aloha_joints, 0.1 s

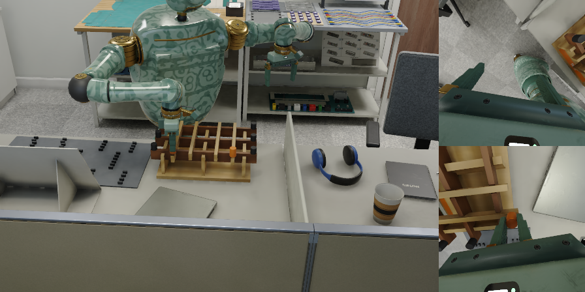R joints 99 47 -88 112 -128 110 -37, 475 -200 143, -1 -1 -100, 92 -40 0, 22. L joints 77 81 -44 140 154 -135 109, 333 327 234, 0 0 -100, 0 -100 0, 110. Torso joints 238. Base. Camera 1801 -698 1007, -76 39 -52, 45 89 1
[1.349, 1.420, -0.776, 2.438, 2.686, -2.350, 1.903, 1.00, 1.724, 0.817, -1.539, 1.962, -2.235, 1.927, -0.642, 0.20, 0.238, 0.000, 0.000, 0.000]

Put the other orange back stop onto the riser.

[1.351, 1.418, -0.777, 2.438, 2.688, -2.352, 1.906, 1.00, 1.665, 0.818, -1.473, 1.964, -2.290, 1.977, -0.201, 0.00, 0.237, 0.000, 0.000, 0.000]
